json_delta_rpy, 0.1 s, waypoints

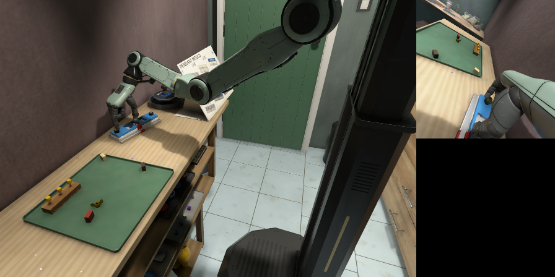R 747 -30 75, 0 0 -100, 34 94 0, 44, tips 19 10 149, 20 95 150, 8 52 89, -13 49 79. Base. Camera 65 713 585, 32 -78 -54, -93 -37 -2

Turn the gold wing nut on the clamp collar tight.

{"arm": {"position": {"x": 29.0, "y": -0.8, "z": -0.5}, "rotation": {"roll": 0.0, "pitch": -0.3, "yaw": 0.4}, "grip": 0.42, "thumb": {"thumb_x": 0.7, "thumb_y": 0.3, "thumb_z": -0.1}, "index": {"index_x": 0.0, "index_y": 9.0, "index_z": -0.9}, "middle": {"middle_x": 0.0, "middle_y": 1.2, "middle_z": -1.4}, "ring": {"ring_x": 0.0, "ring_y": 0.1, "ring_z": -0.7}}, "base": {"forward": -0.1, "left": 0.0, "turn_left": 0.0}}
